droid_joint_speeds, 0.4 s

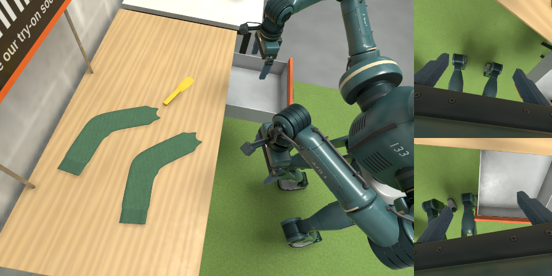R joints -18 126 28 104 124 -87 28, 398 -350 344, 0 0 -100, 0 -100 0, 110. L joints 118 13 -97 75 116 -97 62, 480 27 356, 0 0 -100, 0 -100 0, 110. Torso joints 254. Base. Camera 738 280 1002, -15 -46 -88, -99 14 9

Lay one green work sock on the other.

[0.00, 0.00, 0.00, 0.00, 0.00, 0.00, 0.00, 0.00, 0.00, 0.00, 0.00, 0.00, 0.00, 0.00, 0.00, 0.00, 0.000, 0.058, 0.138, -0.029]
